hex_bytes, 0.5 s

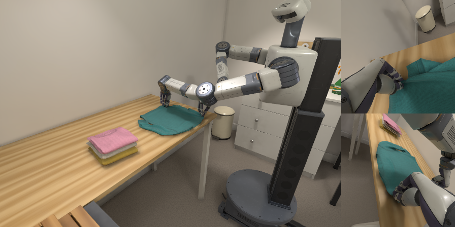R 208 505 1083, -11 99 -2, -97 -11 -20, 0, tips 15 46 124, 22 54 126, 3 50 126, -12 47 122, -28 49 110. L -23 519 1255, -10 99 1, -13 0 -99, 0, tips 14 -37 126, 21 -52 126, 3 -50 127, -13 -47 122, -27 -49 109. Base. Camera 1315, 0 42 91, 100 -1 0

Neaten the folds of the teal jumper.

8078247968648047BBFF78008008008008008008008008008008008008008008007F380E7638427F9833FF3800800800800800800800800800800800800800800800800800800
